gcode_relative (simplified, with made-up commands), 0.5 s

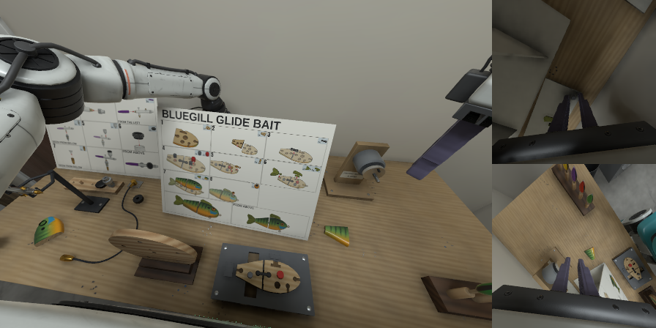R 400 -295 228, -1 0 -100, -69 72 0, 19. L 620 127 29, 11 -17 -98, 84 55 0, 21. Base. Head 7 46. Camera 150 10 458, 69 8 -72, 12 -99 0

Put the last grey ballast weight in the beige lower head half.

T2 G91 G1 X-0.1 Y-0.1 Z-0.5 A0.0 B0.0 C0.0 S0.4
